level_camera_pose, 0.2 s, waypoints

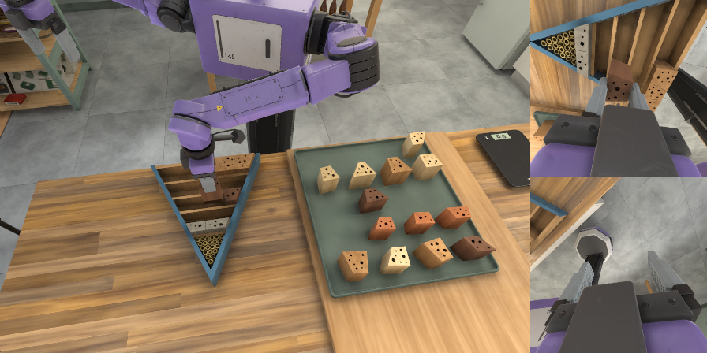R -523 436 673, 0 100 0, -96 0 30, 94. L -143 626 413, 0 100 0, -15 0 99, 38. Base. Camera 787, 0 83 56, 100 0 0
R369609418500600500404500530094 L464656353500600500485500599038 B500500500

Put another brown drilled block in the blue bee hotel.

L464658353500600500485500599028
